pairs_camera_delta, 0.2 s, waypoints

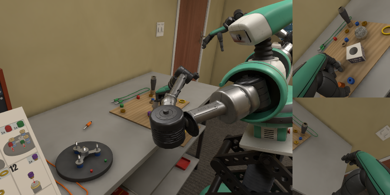R 413 -306 1233, -4 92 40, -82 -26 51, 96, tips 15 -12 123, 21 106 124, 4 106 125, -13 107 122, -28 104 102. L 97 46 980, -4 91 40, 60 34 -72, 27, tips 15 -18 125, 15 -76 126, 6 -44 74, -10 -40 66, -22 -39 59. Base. Camera 496, 4 -92 -40

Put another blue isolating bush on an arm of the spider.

R: position x=+0 y=+0 z=+0 | L: position x=+2 y=+11 z=+6 rotation rx=+0.1 ry=-0.1 rz=+0.0 grip=-1 thumb thumb_x=+0 thumb_y=+0 thumb_z=+0 index index_x=+0 index_y=+0 index_z=+0 middle middle_x=+0 middle_y=+0 middle_z=+0 ring ring_x=+0 ring_y=+0 ring_z=+0 little little_x=+0 little_y=+0 little_z=+0 | base forward=+0 left=+0 turn_left=+0.0
